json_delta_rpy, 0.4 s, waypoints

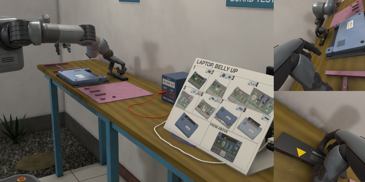R 720 -70 5, -1 -1 -100, 94 -34 0, 19, tips 17 21 107, 26 70 108, 6 44 72, -13 40 63. L 589 323 121, 11 -24 -97, -38 89 -26, 57, tips 17 3 123, 28 -96 125, 6 -44 75, -13 -40 66. Base. Camera -518 -1682 490, 63 73 -27, 76 -65 0

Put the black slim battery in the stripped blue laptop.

{"right": {"position": {"x": 0.1, "y": 0.1, "z": 1.8}, "grip": 0.04, "thumb": {"thumb_x": 1.3, "thumb_y": 11.7, "thumb_z": -3.2}, "index": {"index_x": -1.0, "index_y": -11.5, "index_z": -4.2}, "middle": {"middle_x": 0.0, "middle_y": 0.0, "middle_z": -4.1}, "ring": {"ring_x": 0.0, "ring_y": 0.0, "ring_z": -4.0}}, "left": {"grip": 0.60, "thumb": {"thumb_x": 0.1, "thumb_y": 0.2, "thumb_z": 0.0}, "index": {"index_x": -0.2, "index_y": 0.1, "index_z": -0.7}, "middle": {"middle_x": 0.0, "middle_y": -0.2, "middle_z": -0.4}}}
